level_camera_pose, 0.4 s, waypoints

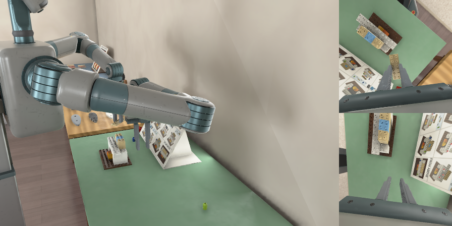R -116 545 1104, 0 100 1, 94 -1 34, 31. L -269 533 1390, 0 100 0, -93 0 37, 24. Base. Camera 675, 0 34 94, 100 0 0
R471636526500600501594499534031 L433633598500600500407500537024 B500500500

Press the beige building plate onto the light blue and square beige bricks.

R501643496501600500594499535031 L438629575499600500400499490000
